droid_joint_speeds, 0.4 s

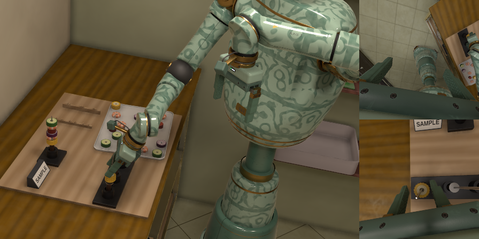R joints 32 8 -46 68 26 -94 -74, 520 -162 140, 40 -29 -87, -59 -81 0, 47. L joints 128 43 -112 104 151 -107 90, 410 211 560, 0 0 -100, 0 -100 0, 110. Torso joints 601. Base. Camera 1271 1033 1254, -54 -64 -54, -80 58 12

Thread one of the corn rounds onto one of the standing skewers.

[-0.01, 0.00, 0.01, 0.04, 0.00, -0.03, 0.01, 0.58, 0.00, 0.00, 0.00, 0.01, 0.00, 0.00, 0.00, 0.00, 0.000, 0.000, 0.000, 0.000]
